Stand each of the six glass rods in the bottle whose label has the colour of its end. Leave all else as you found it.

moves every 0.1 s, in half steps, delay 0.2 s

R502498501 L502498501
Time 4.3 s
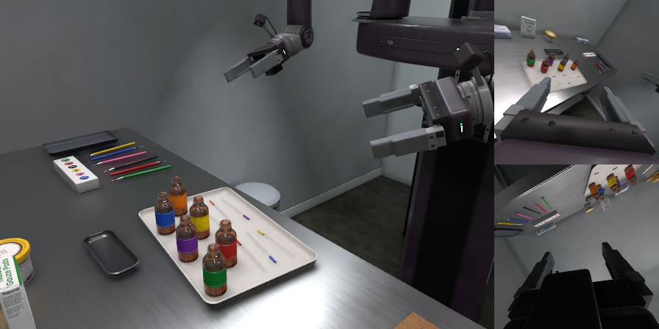C524 R496550493433530432562474426094e542464530 L550553399408534521511469595094e613466399

hold
Re503500497 L502498501e503500503
R502496501e508500494 Le506502508
Re510500495 Le506502508
Re507500496 L502496499e505500506
Re503502497 Le503500503
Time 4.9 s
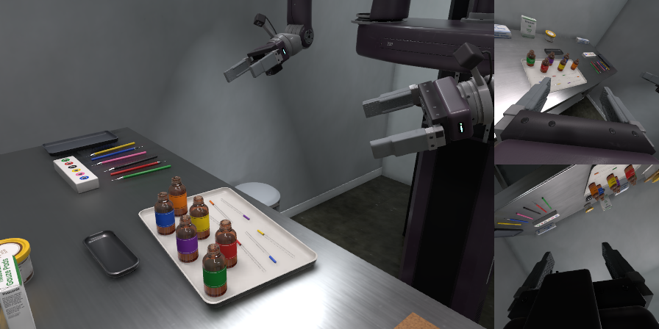C524 R496550493433530432562474426094e543464530 L550553399408534521511470595094e614467400

L502498501
hold
hold
hold
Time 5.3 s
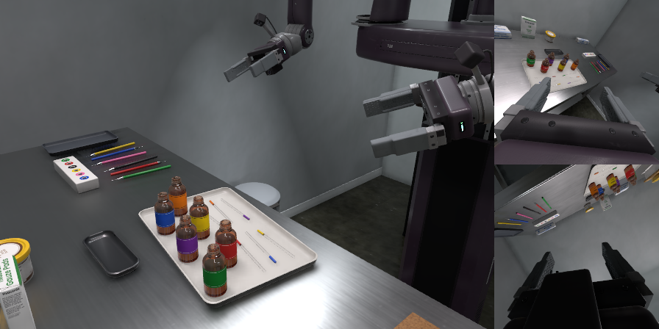C524 R496550493433530432562474426094e544464529 L550553399408534521511469595094e614467400

hold
hold
hold
hold
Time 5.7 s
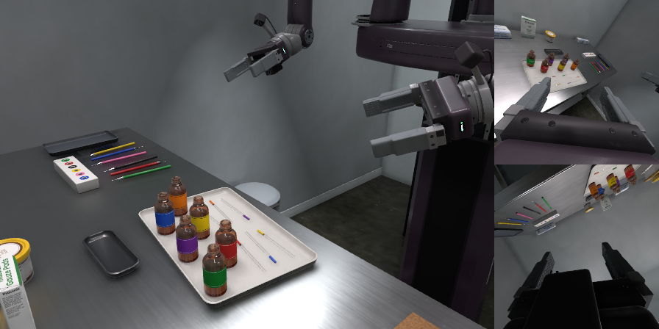C524 R496550493433530432562474426094e544464529 L550553399408534521511469595094e614467400

hold
hold
hold
hold
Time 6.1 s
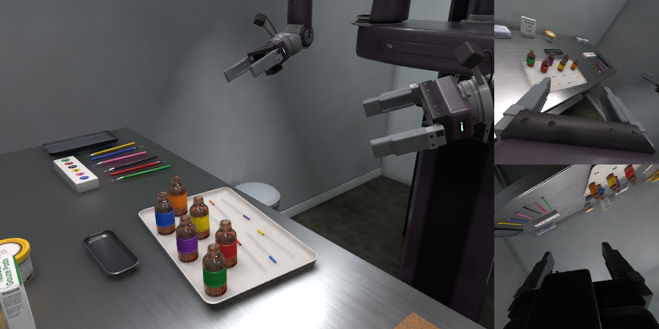C524 R496550493433530432562474426094e544464529 L550553399408534521511469595094e614467400

hold
hold
R501500498495504490460 L495508496509496490460
R498502493490510478460 L485520493517492480460
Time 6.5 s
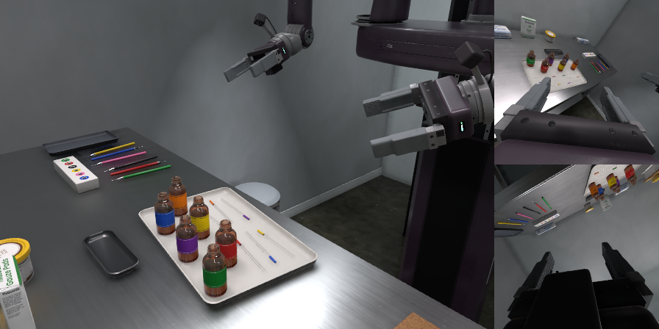C524 R496550493433530432562474426094e544464529 L550553399408534521511469595094e614467400

R493502488488512471460 L481524492522492477460
R488504484486512471460 L481524492524490476460
R482506478486514471500 L482522490525488474466
R478508475484514470500 L481522492525488474500
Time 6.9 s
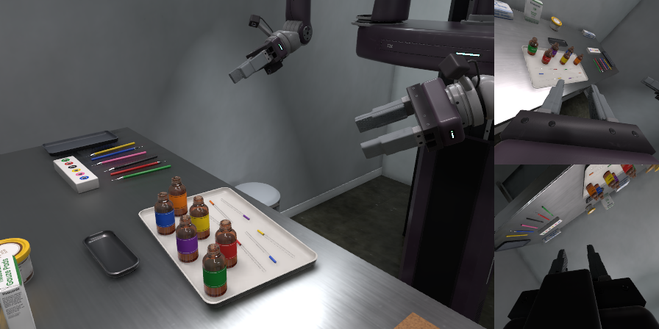C524 R495551491434537435550456425014e542461526 L546558397413545522499454589018e610466400

R477510472484514470500 L481520492524488476500
R474510469483514472500 L481520492525488478500
R471510466483516472500 L482520490525486478500
R469510465485516474500 L482520490525486478500
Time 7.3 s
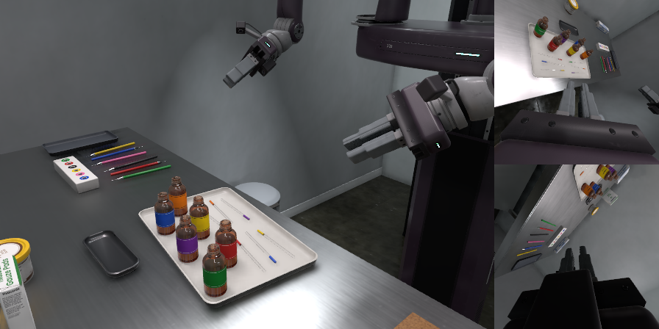C524 R488554483437545436527436428014e537460520 L541564395422557525479438576012e605466398

R469512465485516474500 L480522492525484478500
R471512466483516474500 L480522492525484480500
R471510466483518474500 L478522491525482480500
R472510468485518474500 L478522489525482480500
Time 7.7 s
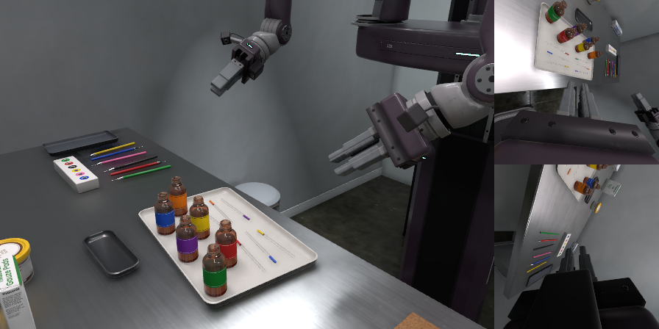C524 R482556476439549438507425434014e532461512 L536568393428563527463431562012e599468396

R473510471485518474500 L478522489524480482500
R477510474485518474500 L478524491524480482500
R480508477485520474500 L476524491522480482500
R485506481485520474500 L476524489522478482500
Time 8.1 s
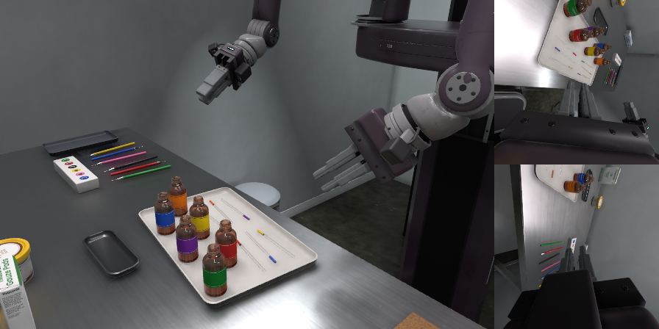C524 R475559469441554440483419444014e528462506 L531574391433568530445428541012e593472393

R491504489486520477500 L478524489522478482500
R494502494489518480500 L478522489520478481500
R499500496493510488500 L478522489519476479500
L478522491519476479500
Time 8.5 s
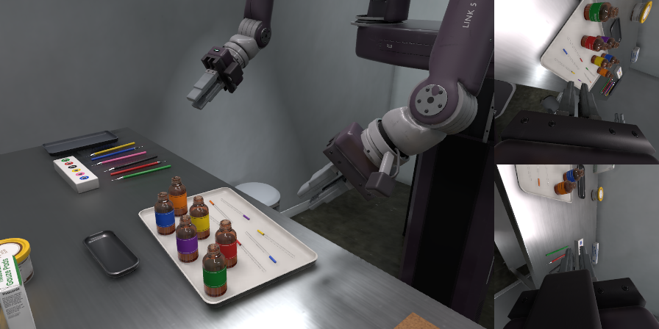C524 R472561466442558443460419457014e526461503 L525580389439573531429432519012e587477392

R502498501 L478522491518476481500
L480522490518476481500
L480520490517476478500
L482518490518476476500
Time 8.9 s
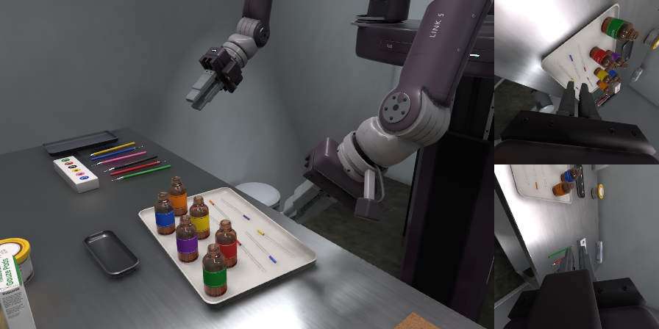C524 R472561466443559443458419459014e526461503 L520585386445577532418443496012e582482391

L483516493515476477500
L485516493513476477500
L485516493514478475500
L487514494514478473500
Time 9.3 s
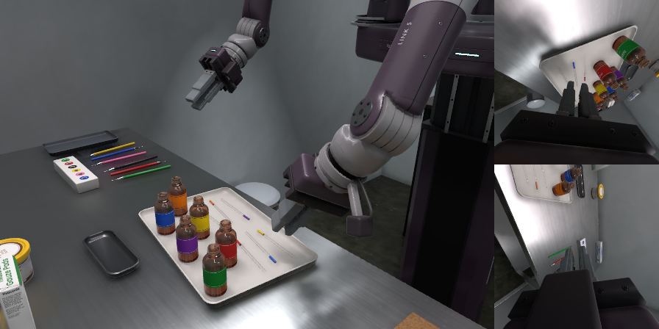C524 R472561466443559443458419458014e526461503 L515590384454583532411461475012e578488391

L489512495514480475500
L491510495514480475500
L492510498512482474500
L494508498509486478500
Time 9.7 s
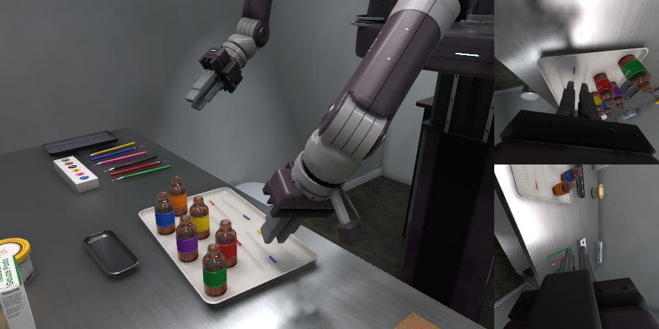C524 R472561466443559443458419458014e526461503 L512593383467587536411483458012e576497392

L500506500506490487500
L502502501
hold
hold
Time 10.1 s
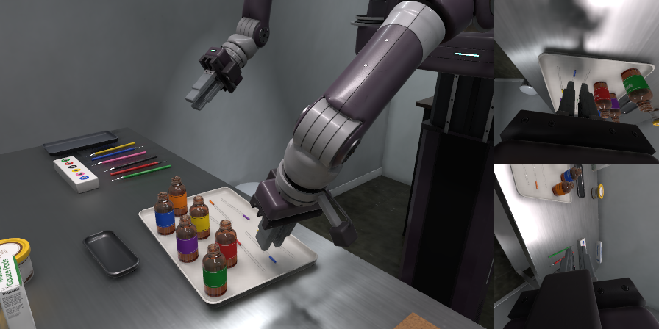C524 R472561466443559443458419458014e526461503 L511595383474589537413495451012e575505392

hold
hold
hold
R504496499 L506496500
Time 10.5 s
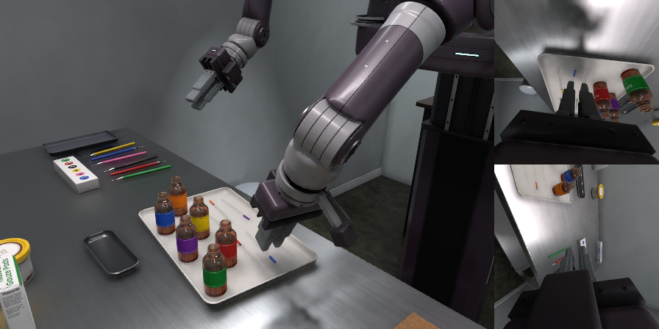C524 R472561466443559443458419458014e526461503 L511595383474589537413495451012e575505392

hold
R504496501
hold
hold
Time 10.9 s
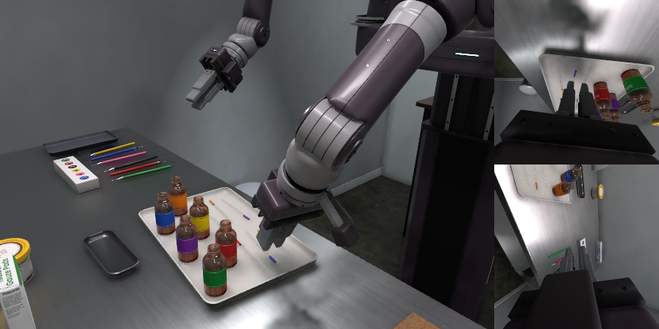C524 R472561466443559443458419458014e527461503 L512594383474589537413495451012e575504392

L503498503
L503502503
L503504505
L504506507
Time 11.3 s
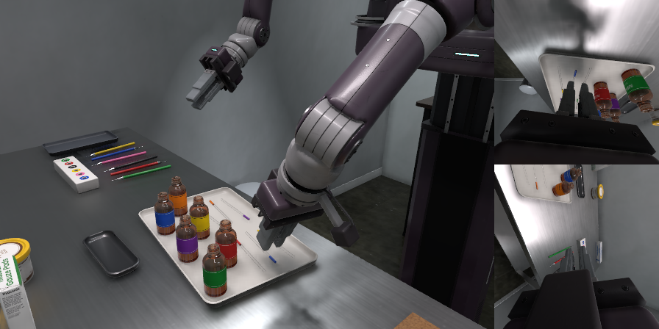C524 R472561466443559443458419458014e527461503 L512595383474589537413495451012e575504392

L504508507501500498500
L503508505
L505508504
L503508503
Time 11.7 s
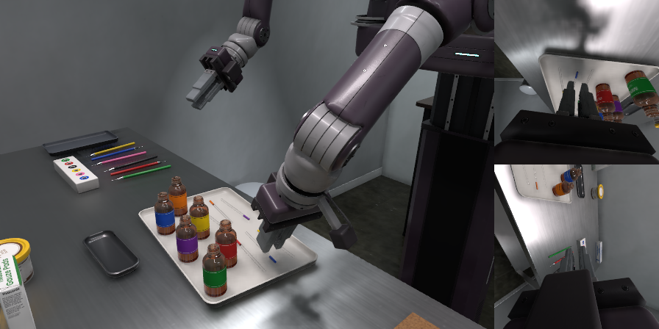C524 R472561466443559443458419458014e527461503 L512597384475589538413496451012e575506393

L503508503
L504508501
L504508501
L504508501
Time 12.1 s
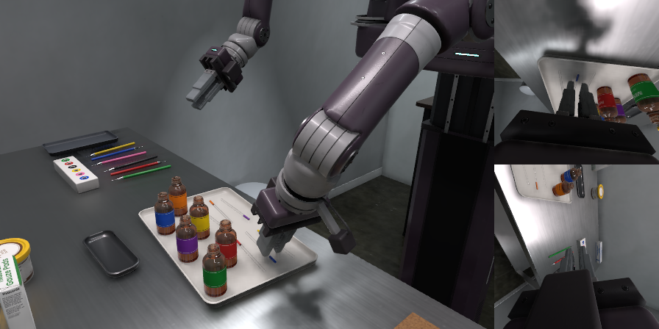C524 R472561466443559443458419458014e527461503 L512599385475589538413496451012e575508393

L504508501
L504510501
L502508501
L504498501
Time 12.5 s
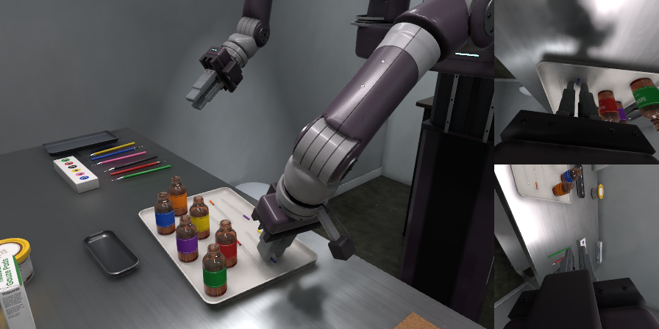C524 R472561466443559443458419458014e527461503 L512601385475589538413496451013e576511394

hold
hold
hold
hold
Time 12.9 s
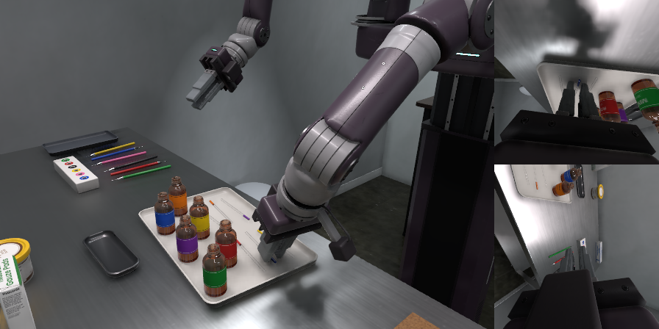C524 R472561466443559443458419458014e526461503 L512601385475589538413496451013e576511394

hold
L502498501500500500487
hold
L502498501499502502500
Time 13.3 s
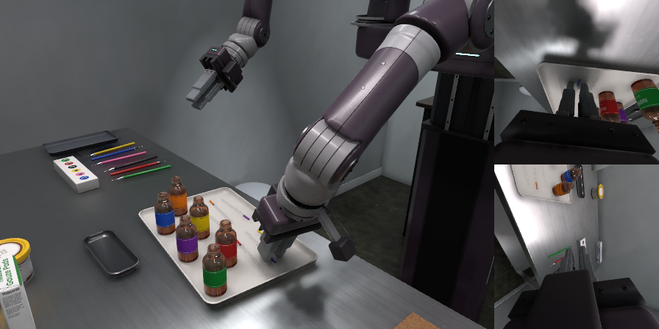C524 R472561466443559443458419458014e527461503 L512601385475589538413496451009e576511394

hold
hold
hold
L499488502500508508500
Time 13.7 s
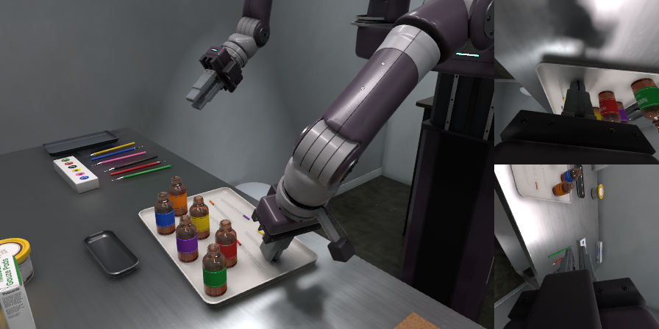C524 R472561466443559443458419458014e527461503 L512601385474589538412495452002e576511394

L496480505497518518500
L496476507495524524500
L493476508494526525500
L493476510492524527500
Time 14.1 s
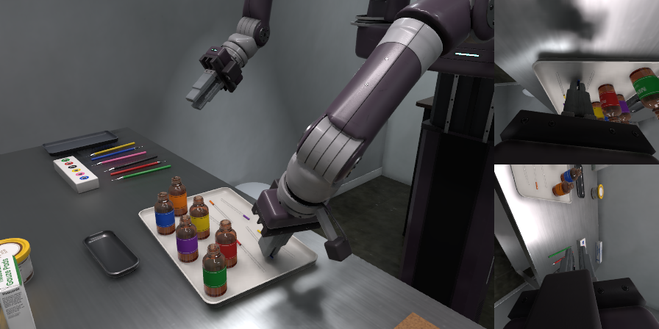C524 R472561466443559443458419458014e527461503 L511598386469587539409484462002e575506393

L493478510489522528500
L488476511487522528500
L486476512486522527500
L484476512484520526500
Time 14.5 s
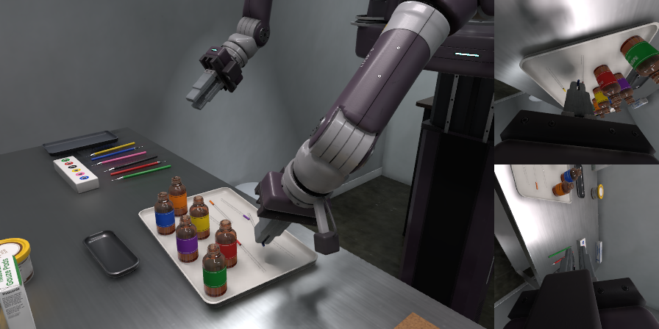C524 R472561466443559443458419458014e527461503 L508594388458582539409463481002e575499393

L484476512483520528500
L484476512483520528500
L482476511482518526500
L481478513480518525500
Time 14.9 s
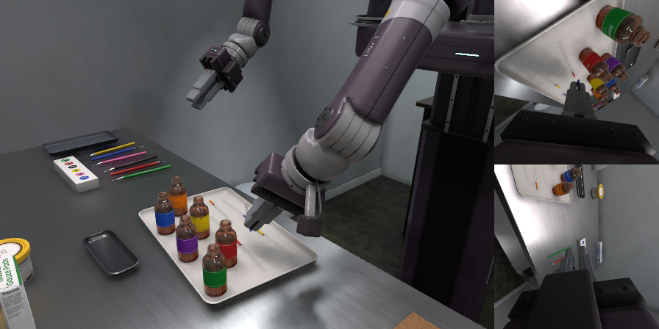C524 R472561466443559443458419458014e527461503 L504589390448577536417444500002e575494395

L481478515478518525500
L477476514477518527500
L478476512478518525500
L478478512478518525500
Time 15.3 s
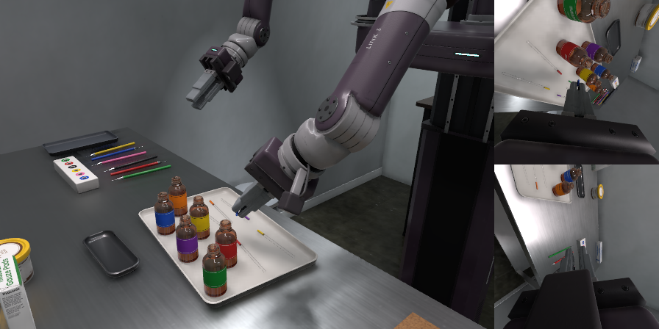C524 R472561466443559443458419458014e527461503 L499584393438572532431431521002e575491398

L477478514476518524500
L478478512474518523500
L476476511475516522500
L475478513475516522500
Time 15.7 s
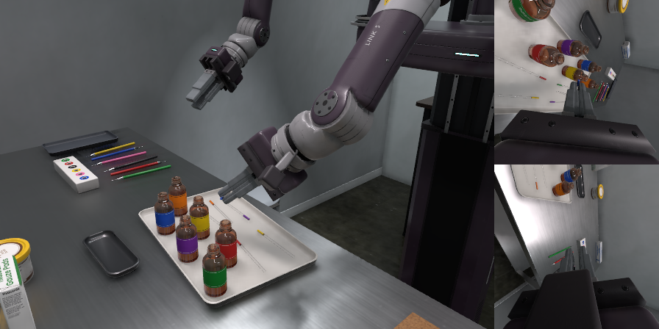C524 R472561466443559443458419458014e527461503 L493580396430566529448426543002e575490401

L475478513475518522500
L476478511475518522500
L474476511473518521500
L474478511473516519500
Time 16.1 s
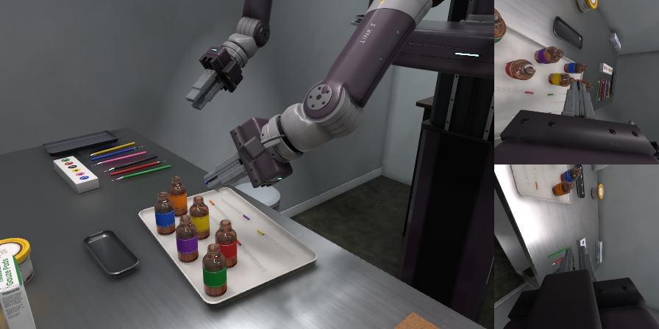C524 R472561466443559443458419458014e527461503 L487576399424559526467430563002e575492404

L474478511473516519500
L474478511471516518500
L474478511470516516500
L474478509470516516500
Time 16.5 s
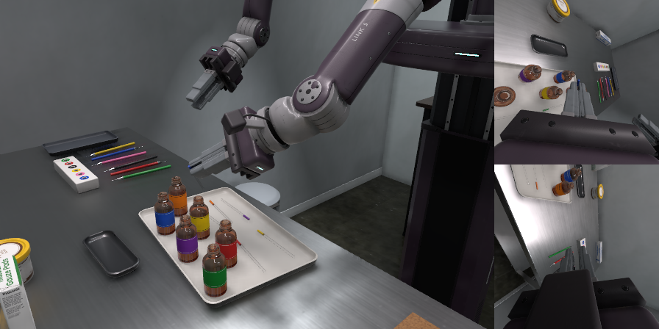C524 R472561466443559443458419458014e527461503 L479571402419553524488444582002e575494407

L474478509470516516500
L474478511470514516500
L472478510470514516500
L472478510475512513500
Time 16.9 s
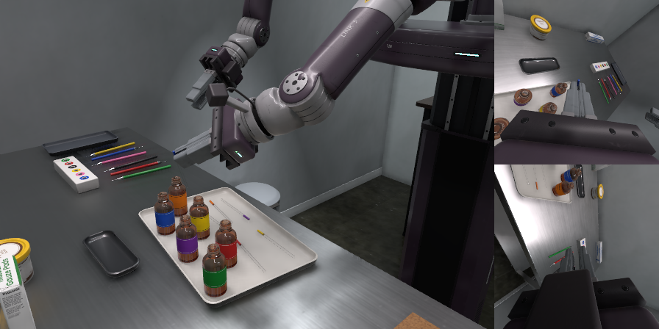C524 R472561466443559443458419458014e527461503 L473566404416549522504464593002e574496410

L476480511484508512500
L486484506491504508500
L498492501
hold
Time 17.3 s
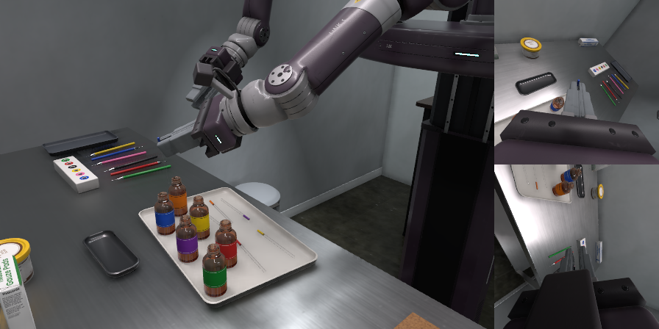C524 R472561466443559443458419458014e527461503 L468563405414546522511475596002e573499412

hold
hold
L502498499496500501500
L503496497485500502500
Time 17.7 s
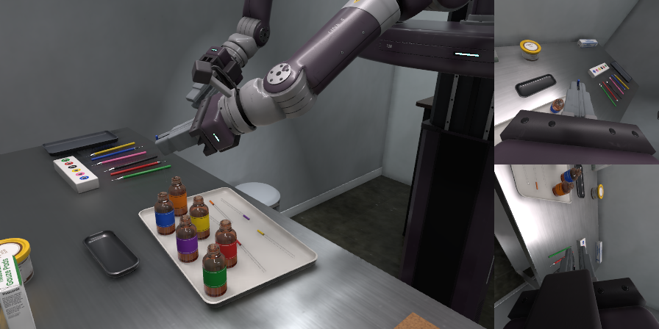C524 R472561466443559443458419458014e527461503 L468563405414546522511475596002e573499412

L504494495478500504500
L504496495476500503500
L504500495476500503500
L502502494478500504500
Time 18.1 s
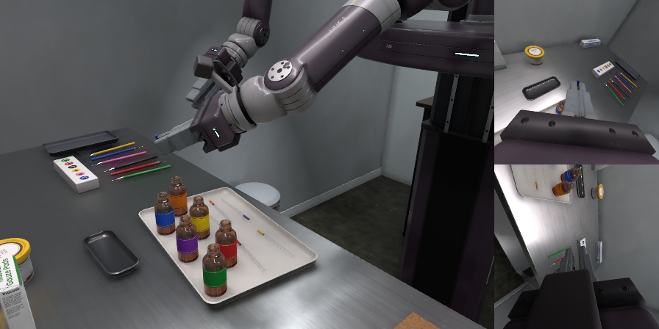C524 R472561466443559443458419458014e527461503 L468563404413547516512489599002e574499414

L503506497485500502500
L504508499494500500500
L502508499
L502506499
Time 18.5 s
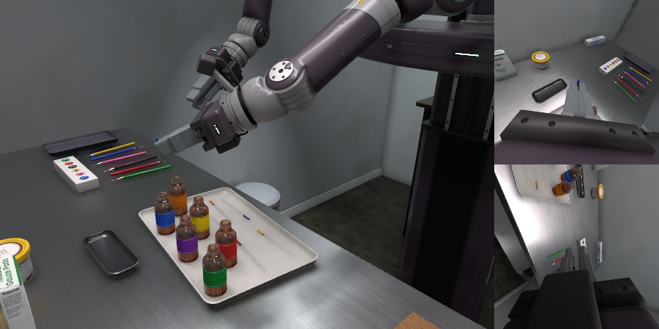C524 R472561466443559443458419458014e527461503 L468565404412547510512500599002e575501415

L504504499
hold
hold
hold
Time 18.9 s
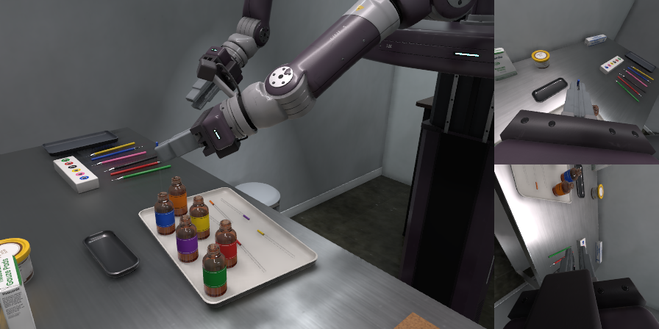C524 R472561466443559443458419458014e527461503 L468566403412547510512500599002e575503415

Re496502499 L502520501e494516498
Re494500498 L502544501e490534497
L502556501
L504558499
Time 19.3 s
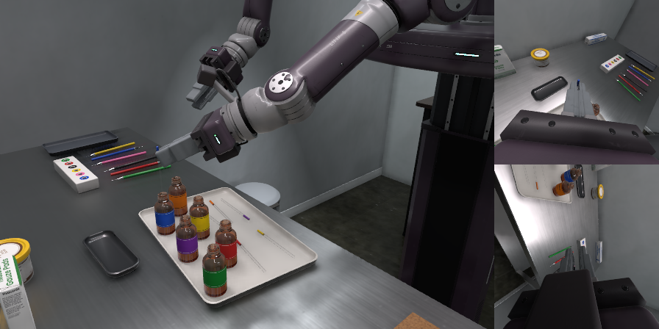C524 R472560466443559443458419458014e526461503 L467571404412547511512500599002e574506415

L506546500
L504530499
L504514499e496512499
Re496502499 L504506499499500502513e494500498
